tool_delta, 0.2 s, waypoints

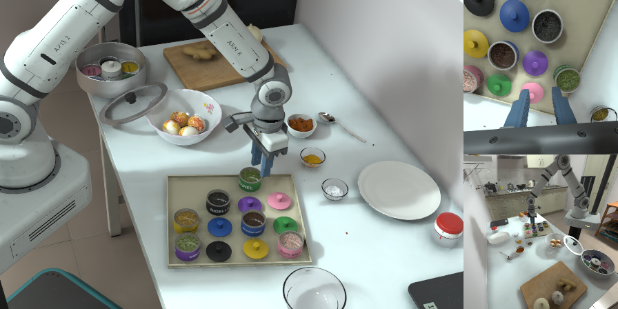R 130 964 1026, 0 100 1, -47 -1 88, 30. Base. Camera 1086, 5 67 74, 100 -7 0

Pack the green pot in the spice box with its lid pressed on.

R488449520501500500500 B500500500
